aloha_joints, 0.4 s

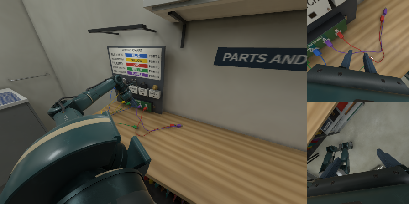R joints 26 117 0 123 -54 99 -151, 271 -375 303, 0 0 -100, 0 -100 0, 110. L joints 118 110 -105 77 103 -82 -55, 308 666 137, 46 -19 -87, -38 -93 0, 34. Torso joints 406. Base. Head 57 29. Camera 78 77 501, 47 74 -48, 84 -54 0
[2.056, 1.918, -1.831, 1.337, 1.791, -1.428, -0.958, 0.31, 0.461, 2.038, -0.004, 2.149, -0.946, 1.721, -2.627, 1.00, 0.406, 0.000, 0.000, 0.000, 1.001, 0.501]

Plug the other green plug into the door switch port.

[2.049, 1.995, -1.968, 1.420, 1.897, -1.525, -1.452, 0.31, 0.461, 2.037, -0.003, 2.150, -0.946, 1.720, -2.626, 1.00, 0.406, 0.000, 0.000, 0.000, 1.000, 0.501]
